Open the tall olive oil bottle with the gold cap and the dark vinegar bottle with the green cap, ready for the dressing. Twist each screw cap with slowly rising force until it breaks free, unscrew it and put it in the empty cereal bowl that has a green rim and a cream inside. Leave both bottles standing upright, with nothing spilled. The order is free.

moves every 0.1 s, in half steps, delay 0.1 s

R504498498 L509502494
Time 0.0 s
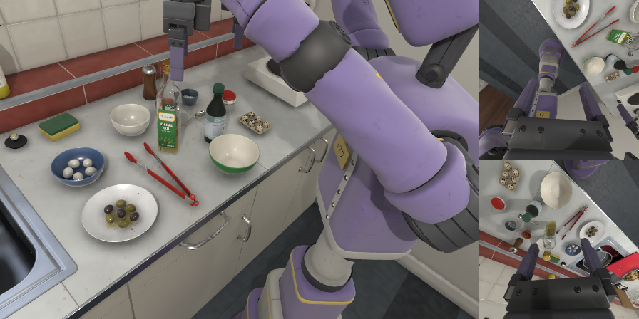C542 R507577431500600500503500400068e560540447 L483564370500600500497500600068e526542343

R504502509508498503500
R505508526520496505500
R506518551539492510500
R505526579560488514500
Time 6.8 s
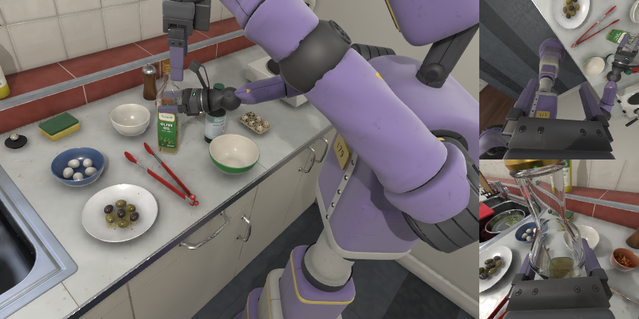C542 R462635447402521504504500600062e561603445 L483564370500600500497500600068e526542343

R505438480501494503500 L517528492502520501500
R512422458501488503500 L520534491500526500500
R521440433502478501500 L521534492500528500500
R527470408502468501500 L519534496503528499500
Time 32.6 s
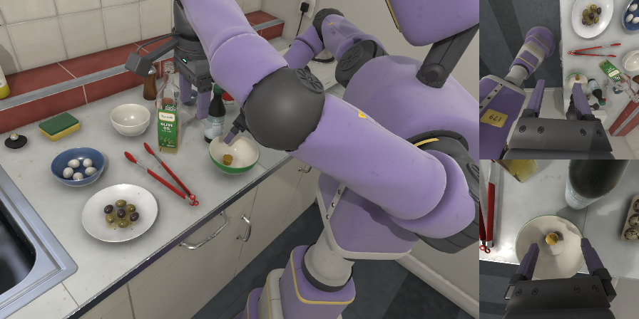C542 R514652442463590522548498588068e565571456 L489583371501600500450501586044e516547322

R512490526520488529500 L502500497501604498500
R510492525520488529500 L502498497501600498500
R510492522518490532500 L505498496503580499500
R510490522515492533500 L505500496502556501500
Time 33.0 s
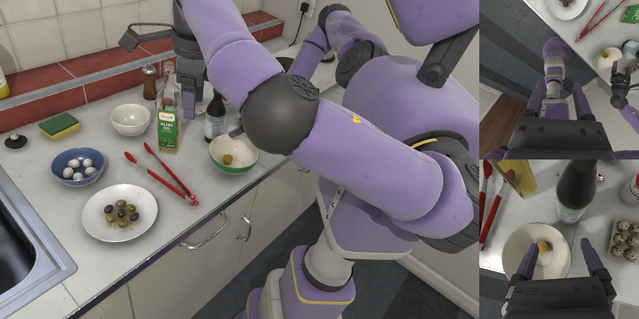C542 R516650448442576530540494592068e568569456 L489583371502600499526500597044e515549323

R507490519515492533500 L504500498500530500500
R507492516514492535500 L504500498500510500500
R505492515511494535500
R504492512511496535500
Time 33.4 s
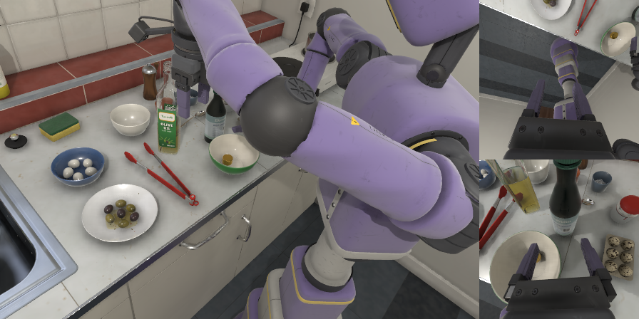C542 R518649453423555533536494593068e568572456 L489583371502600500551499586044e515550323

R504492512510498537500
R505492510508498536500
R503494507506500532500
R504496505505500526500
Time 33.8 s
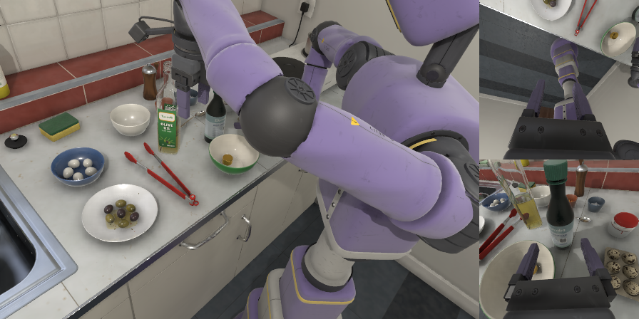C542 R518647456411529534535497594068e566580455 L489583371502600500551500586044e515550323

R503496502502500515500
hold
hold
R486500503
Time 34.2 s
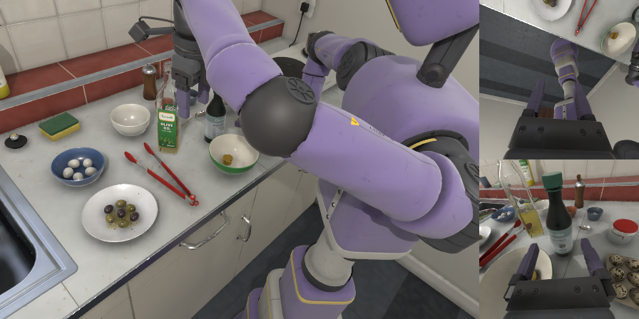C542 R518647457408517534535500594068e566585454 L489583371502600500551500586044e515550323

R472504511
R463506514
R457506516
R459506517
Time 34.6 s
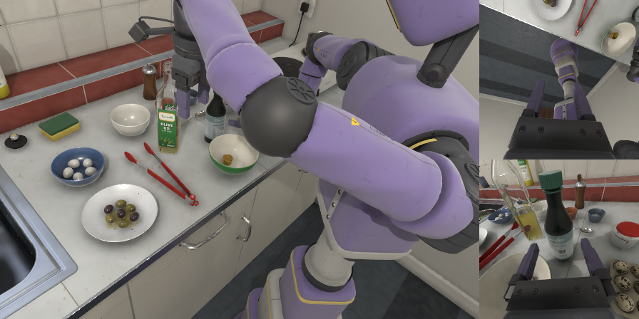C542 R512648460408517535535500594068e564586454 L489583371502600500551500586044e515550323

R460506515e480510495
R461508513
R459506512
R465506511
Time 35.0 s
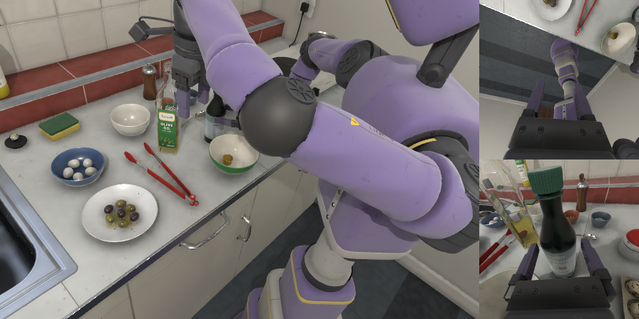C542 R503650464408517534535500594068e561588452 L489583371502600500551500586044e515550323

R472504511
R485500505
hold
hold
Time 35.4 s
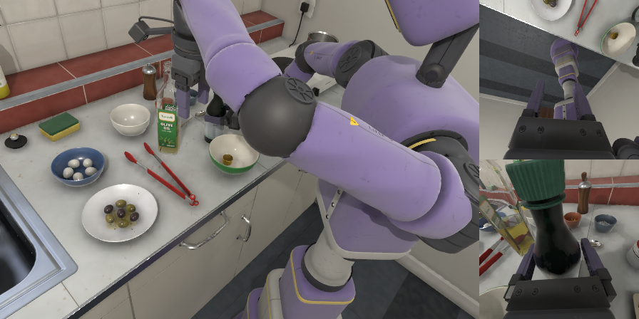C542 R496652466408517535535500594068e558590451 L489583371502600500551500586044e515550323

R504498498501500498460
R504498498501500498460
R502498497500500500460
R502498497499500502460
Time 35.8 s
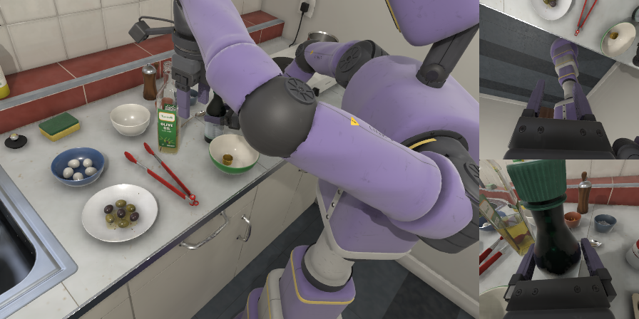C542 R496652466408518535535499594067e559590451 L489583371502600500551500586044e515550323

R501498498500500500490
R501498498500500500490
R502498497499500502490
hold
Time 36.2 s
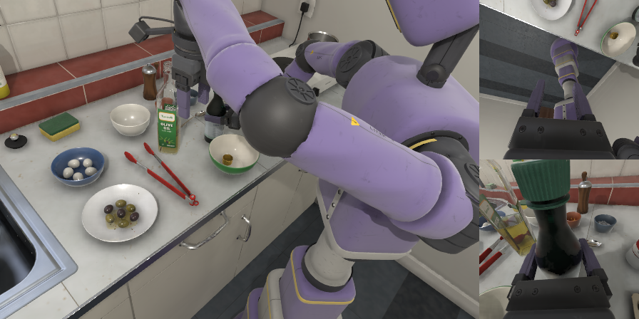C542 R496651466408518535535499594062e559590451 L489583371502600500551500586044e515550323

hold
hold
hold
R501498498
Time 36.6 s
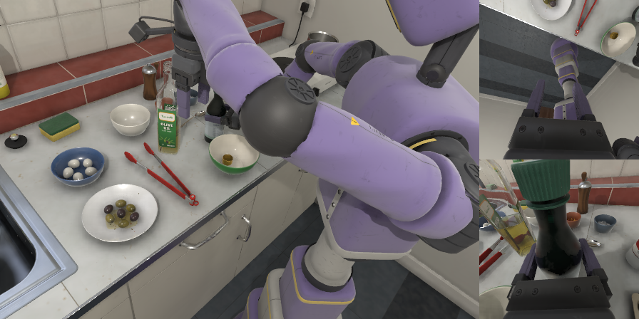C542 R496651466408518535535499594062e559590451 L489583371502600500551500586044e515550323

hold
hold
R502480497 L506502501
R502460497 L508506505500502500500
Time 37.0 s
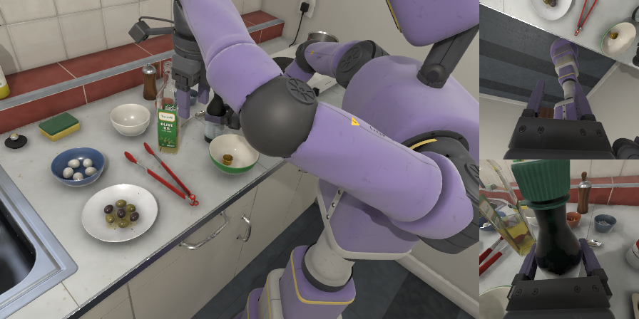C542 R496651466408518535535499594062e559590451 L489583371502600500551500586044e515550323

R502432497 L512508507500506500500
R503410488502496501500 L517512511500508500500
R501418461502484501500 L520518517502508501500
R500440432501472503500 L521522520502510501500
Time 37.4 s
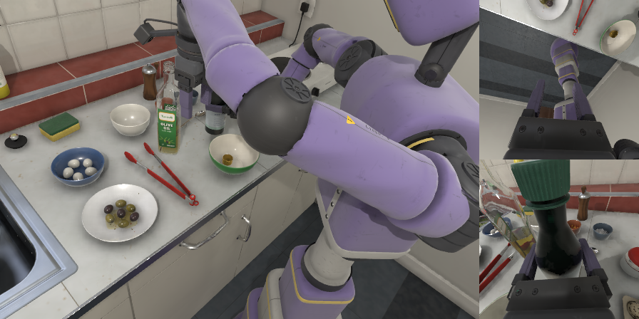C542 R496639465408519534534500594062e563579455 L491586373502600499554500584044e515551324

R499464415501466503500 L520524524502512501500
R499482410502462501500 L523526528501512503500
R499490407502462501500 L523526528501512503500
R501492404502462501500 L522522525500510500500
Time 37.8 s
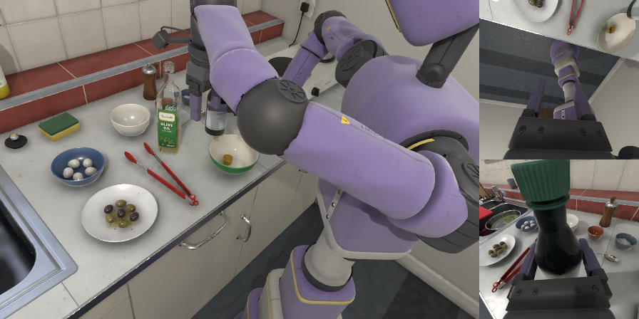C542 R496630448402518511511500599062e566573456 L495591379500600500561500579044e515553327

R502492398501462503500 L517518518500508500500
R503492393499462502500 L515514514502508501500
R500494387500462500500 L511510509
R499496384502464501500 L508506505500502500500
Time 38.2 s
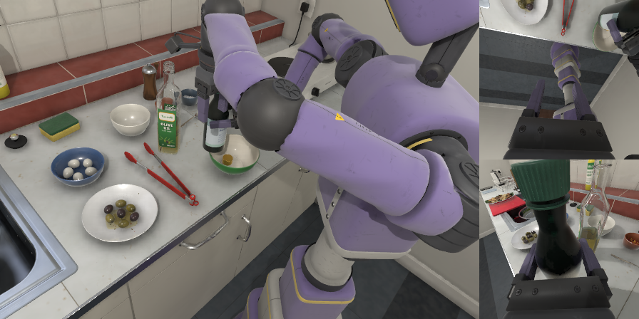C542 R495629426403518483483500599062e565575456 L498596385500600500566500575044e515556331

R500496382500466500500 L507502500500502500500
R501494385500466500500
R502494388500468500500
R501496397499472502500e461536483 L504498498
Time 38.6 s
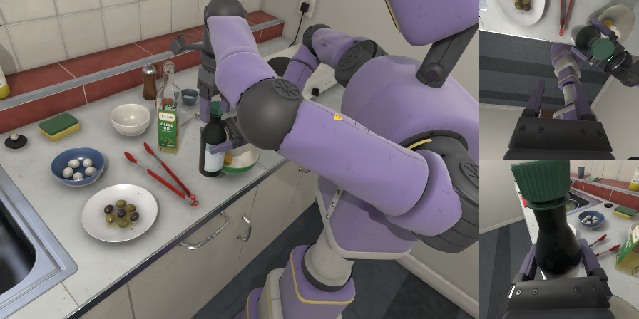C542 R495629401411518459458500591062e560582454 L499597386500600499567500574044e516556332

R502496421499478502500
R502496447502484501500
R504496472
hold
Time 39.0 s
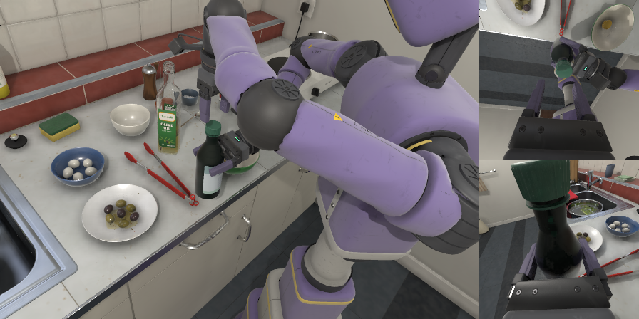C542 R494629384419518445444500583062e554589451 L498597386500600500567500574044e516556333

hold
hold
R502498497 L503514499
L503530502
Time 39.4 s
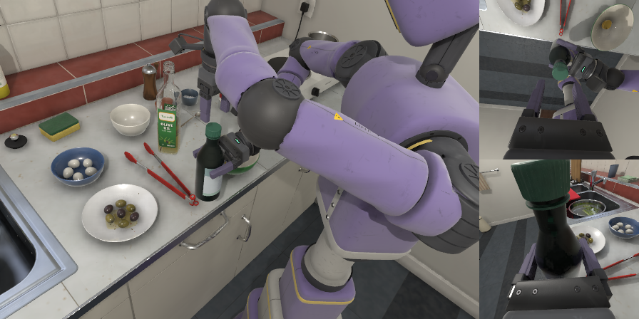C542 R494629383419518444443500582062e554589451 L499597386500600500567500574044e516556333

L505536503502500501500
L503538502
L503536499
L504530498
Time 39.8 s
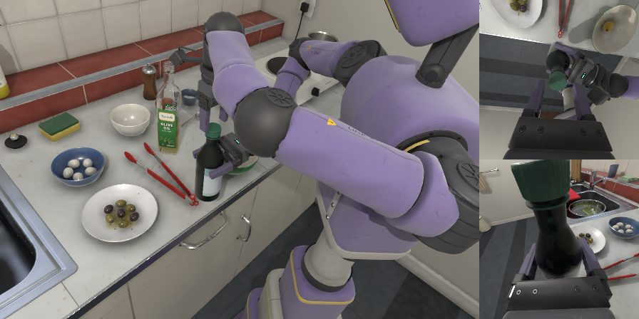C542 R494629383419518444443500582062e554589451 L499605387500600500567500574044e515560333

L505516496
hold
hold
L504498498500500500460
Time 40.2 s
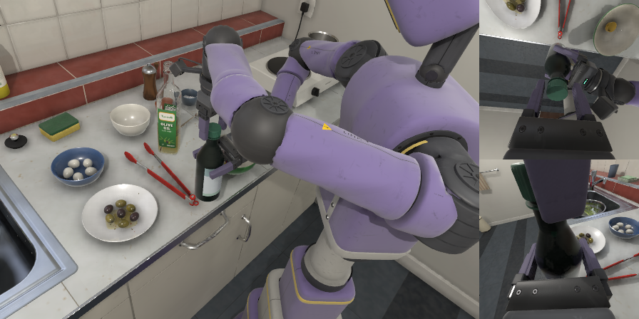C542 R494629383419518444443500582062e554589451 L499609387500600500567500574044e515563333

L504498498500500500460
L503498495500500500460
L505498496501500498469
R502496497500498500500
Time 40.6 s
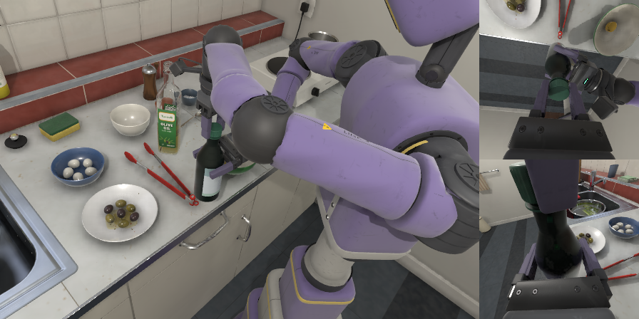C542 R494629383419518444443500582062e554589451 L499609387500600500567500574031e515562333

L504498498
L504498498500500500500
hold
hold
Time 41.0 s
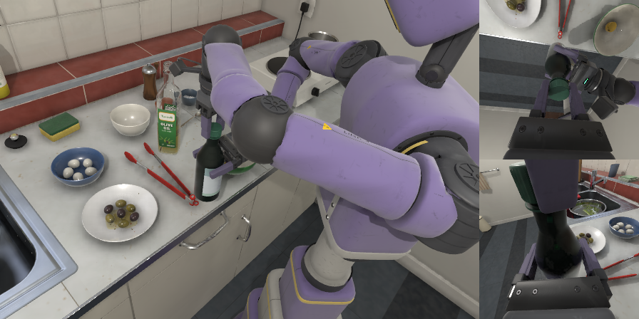C542 R494629383419518444443500582062e554589451 L498609387500600500567500574031e515562333

hold
L505500496502498501500
hold
hold
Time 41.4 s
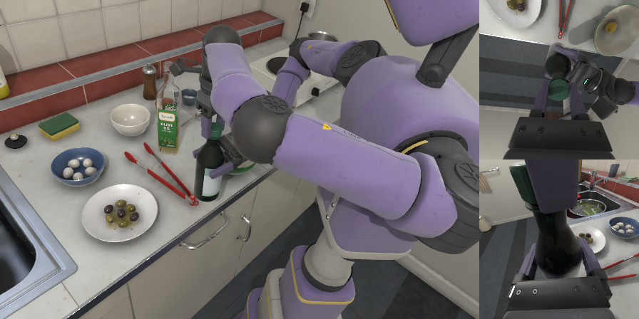C542 R494629383419518444443499582062e554589451 L499609387500600500567500575031e515562333

L504498498501498498500
hold
hold
hold
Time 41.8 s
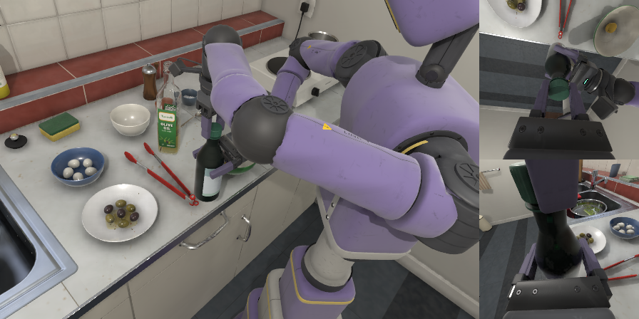C542 R494629383420518443442500582062e554589451 L498609387500600500566500575031e515562333

L504500498500496500500
hold
L504500498503496499500
L504500498503494499500
